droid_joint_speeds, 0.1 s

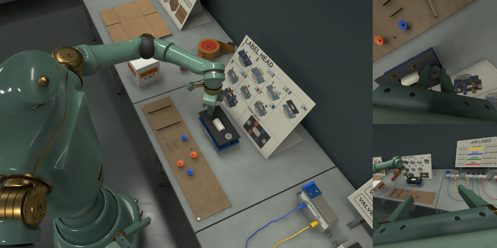R joints 13 69 33 125 -96 83 -37, 416 -320 1262, 64 65 -41, 73 -68 5, 110. L joints 75 43 -70 81 -144 113 163, 547 295 956, 1 0 -100, 25 97 0, 25. Torso joints 356. Base. Camera 473 -530 2000, -2 58 -81, 100 3 0

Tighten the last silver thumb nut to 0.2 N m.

[-0.01, -0.01, 0.02, 0.00, 0.00, 0.01, -0.01, 0.00, 0.21, 0.03, -0.35, 0.02, 0.22, -0.17, -1.57, 1.00, 0.000, 0.000, 0.000, 0.00]
